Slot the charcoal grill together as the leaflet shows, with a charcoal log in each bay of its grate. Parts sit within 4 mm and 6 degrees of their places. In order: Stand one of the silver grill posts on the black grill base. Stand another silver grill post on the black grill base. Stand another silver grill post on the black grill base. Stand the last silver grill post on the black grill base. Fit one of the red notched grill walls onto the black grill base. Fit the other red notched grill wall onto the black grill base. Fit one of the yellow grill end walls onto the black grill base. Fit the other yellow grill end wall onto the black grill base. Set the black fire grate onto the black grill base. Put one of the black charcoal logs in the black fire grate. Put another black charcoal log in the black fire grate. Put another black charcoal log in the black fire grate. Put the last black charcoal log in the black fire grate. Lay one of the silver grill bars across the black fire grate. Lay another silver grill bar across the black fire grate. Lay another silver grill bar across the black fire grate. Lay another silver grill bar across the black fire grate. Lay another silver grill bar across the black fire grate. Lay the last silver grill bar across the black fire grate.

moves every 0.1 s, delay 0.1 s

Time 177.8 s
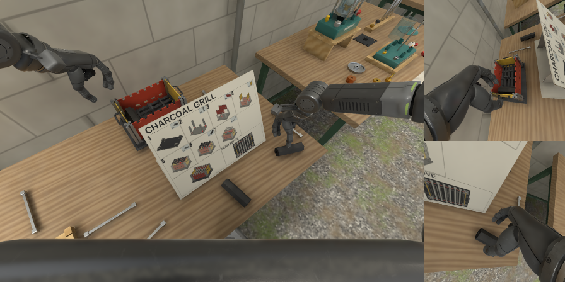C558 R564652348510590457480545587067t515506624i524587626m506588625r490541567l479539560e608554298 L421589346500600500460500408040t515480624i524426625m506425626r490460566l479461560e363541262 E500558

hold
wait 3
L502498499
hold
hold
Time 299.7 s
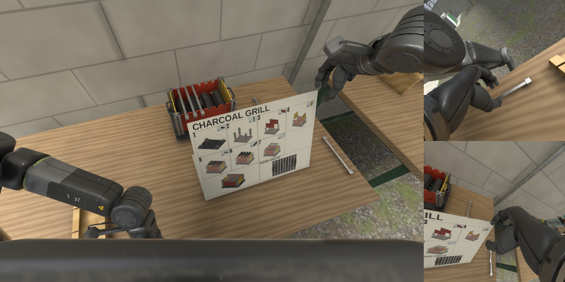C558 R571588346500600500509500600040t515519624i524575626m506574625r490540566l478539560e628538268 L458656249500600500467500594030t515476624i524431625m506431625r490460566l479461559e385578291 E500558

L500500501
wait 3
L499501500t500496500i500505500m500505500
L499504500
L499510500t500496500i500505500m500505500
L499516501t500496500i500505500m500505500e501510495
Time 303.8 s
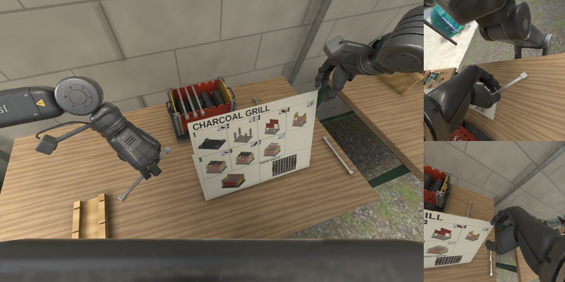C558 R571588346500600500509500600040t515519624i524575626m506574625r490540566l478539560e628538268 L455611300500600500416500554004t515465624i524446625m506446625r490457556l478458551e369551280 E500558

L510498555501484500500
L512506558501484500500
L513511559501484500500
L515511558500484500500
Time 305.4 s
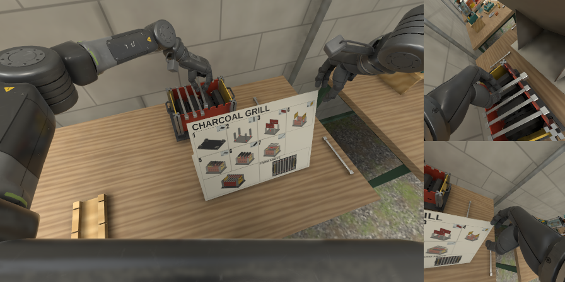C558 R571588345500600500509500600040t515519624i524575626m506574625r490540566l478539560e627538267 L487621384500600499403500474004t515465624i524446625m506446625r490457556l478458551e419557317 E500558

L504516507501497500500
L500514502
L498510500
L499505499t502491498i498506498
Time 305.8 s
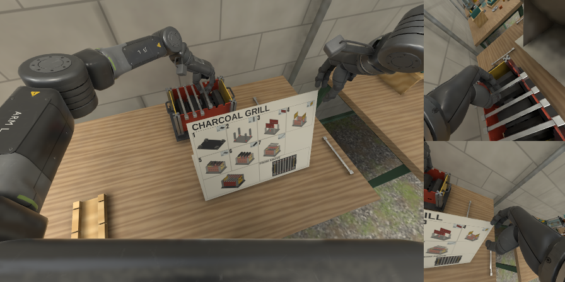C558 R571588345500600500509500600040t515519624i524575626m506574625r490540566l478539560e627538267 L489627387500600500405500470004t515465624i524446625m506446625r490457556l478458551e426561318 E500558

hold
hold
hold
hold
hold
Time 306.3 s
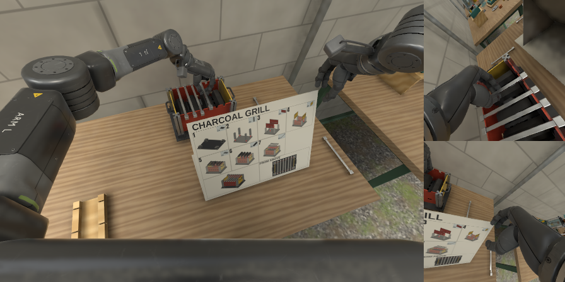C558 R571588345500600500509500600040t515519624i524575626m506574625r490540566l478539560e627538267 L490628387500600500405500470004t515465624i524446626m506446625r490457556l478458551e427562318 E500558

hold
hold
hold
L498498498
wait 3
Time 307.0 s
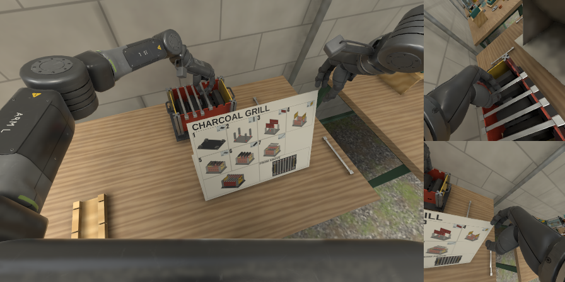C558 R571588345500600500509500600040t515519624i524575626m506574625r490540566l478539560e627538267 L489628387500600500405500470004t515465624i524446626m506446625r490457556l478458551e426562318 E500558

hold
L499499498
L498499498
L497501498501499500500
L497504498
L498506498t500491497i499505498
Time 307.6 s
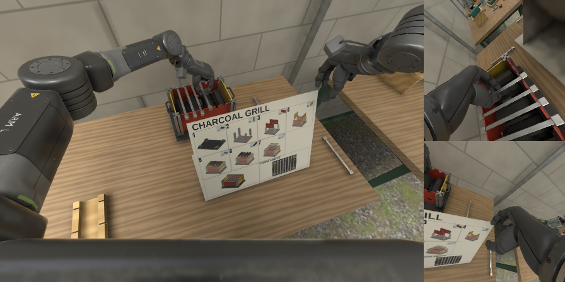C558 R571588345500600500509500600040t515519624i524575626m506574625r490540566l478539560e627538267 L489628386500600501405500469004t515465624i524446626m506446625r490457556l478458551e425562318 E500558

L499507498500500500500
L499507499
L499505499
L499502499
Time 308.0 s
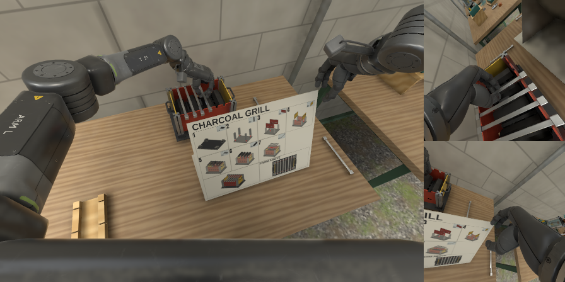C558 R571588345500600500509500600040t515519624i524575626m506574625r490540566l478539560e627538267 L489632386500600500405500469004t515464624i524446626m506445625r490457556l478458551e426564317 E500558

hold
hold
hold
L499499499t500496499i499503499m500502499
Lt500501500i500501500m500501500
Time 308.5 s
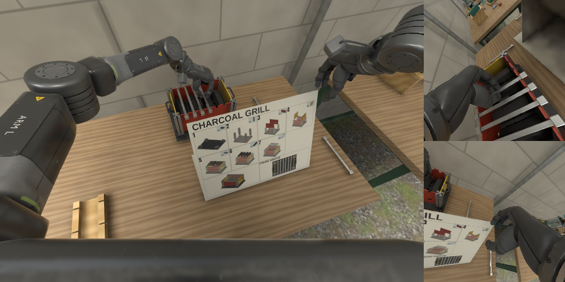C558 R571588345500600500509500600040t515519624i524575626m506574625r490540566l478539560e627538267 L489632386500600501405500469004t515464624i524446626m506445625r490457556l478458551e426564317 E500558

Li500499500m500499500
Lt500501500i500498500m500498500
Lt500502500i500497500m500497500
Lt500503500i500497500m500497500
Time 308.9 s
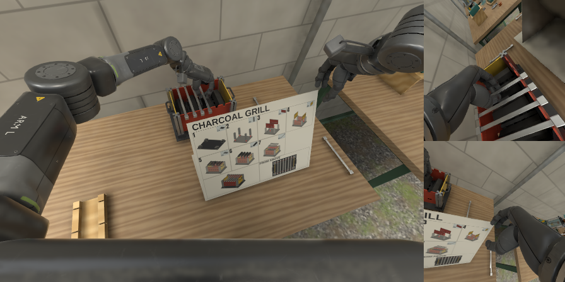C558 R571588345500600500509500600040t515519624i524575626m506574625r490540566l478539560e627538267 L489632386500600501405500469007t515466624i524444626m506444626r490457556l478458551e426564317 E500558

Lt500504500i500494500m500494500r500500503l500501503
Lt500501500r500501504
Lr500502507l501502506
Ll501501503
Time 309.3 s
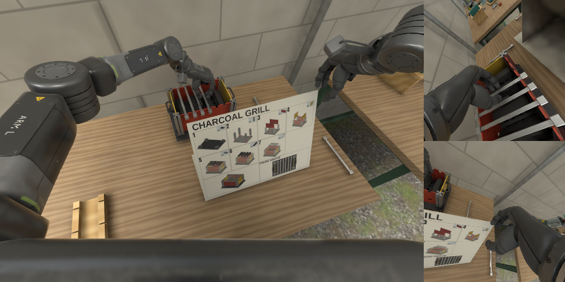C558 R571588345500600500509500600040t515519624i524575626m506574625r490540566l478539560e627538267 L489632386500600501405500469016t515470624i524439626m506439626r490458558l478459553e426564317 E500558

L499498499r500500503l500500502
L499497499r500500502l500500502
L499493499r500500502
L499490498
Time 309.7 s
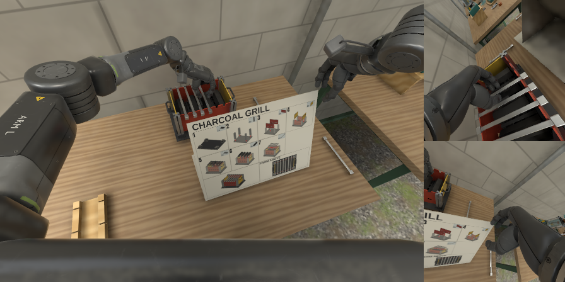C558 R571588345500600500509500600040t515519624i524575626m506574625r490540566l478539560e627538267 L489632386500600501405500469016t515469624i524438626m506437626r490459563l478460556e426564317 E500558

L499487499r500500502l500500502
L499484499
L499484499
L499486499l501500501
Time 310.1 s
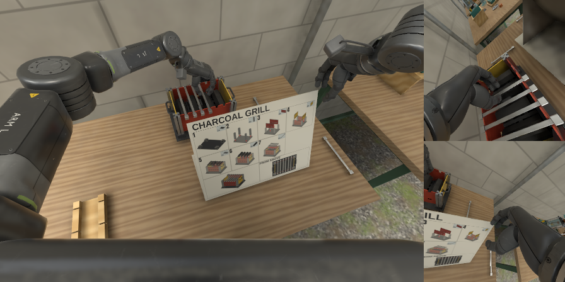C558 R571588345500600500509500600040t515519624i524575626m506574625r490540566l478539560e627538267 L489628386500600501405500469016t515469624i524438626m506437626r490459566l478461559e425561318 E500558

L499490499
L499493499
hold
hold
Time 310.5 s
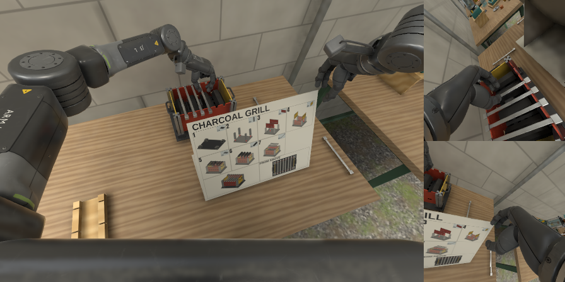C558 R571588345500600500509500600040t515519624i524575626m506574625r490540566l478539560e627538267 L489624386500600501405500469016t515469624i524438626m506437626r490459566l479461560e424559318 E500558

hold
Lt500495500i500506500m501506500
hold
L499500498t500495500i500507500m500506500
Lt500495500i500507500m500506500
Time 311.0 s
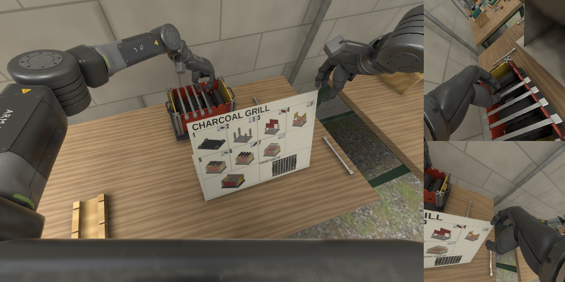C558 R571588345500600500509500600040t515519624i524575626m506574625r490540566l478539560e627538267 L489624386500600501405500469007t515465625i524443626m507442626r490459566l479461560e424559318 E500558

Lt500495500i500506500m500506500
Lt500495500i500505499m500505499
L499500499t500497500m500502499
L499502499t501494498i499504498m499504498r500500499l500500499
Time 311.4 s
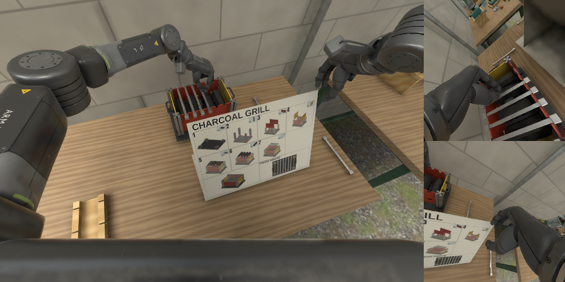C558 R571588345500600500509500600040t515519624i524575626m506574625r490540566l478539560e627538267 L489624386500600501405500469000t515460625i524449626m507449626r490459566l479461560e424559318 E500558

L499504499t501491497i499504498m499505498r500500497l500500497
L499506499t501495498i499502499m500503499
L499506499t500497499r500500497l500500497
L500505499499500500500r500500497l500500498
